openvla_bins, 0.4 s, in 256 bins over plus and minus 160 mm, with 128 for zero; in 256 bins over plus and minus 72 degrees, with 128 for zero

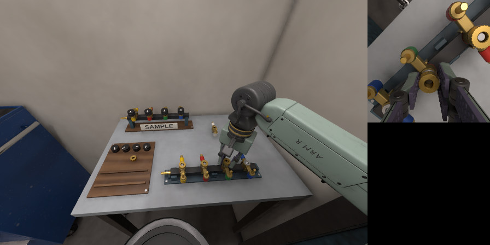R 155 135 434, -1 77 64, -78 -41 48, 24. Base. Camera 468, 0 -77 -64

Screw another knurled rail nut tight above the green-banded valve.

128 128 128 128 194 182 43 128 128 128
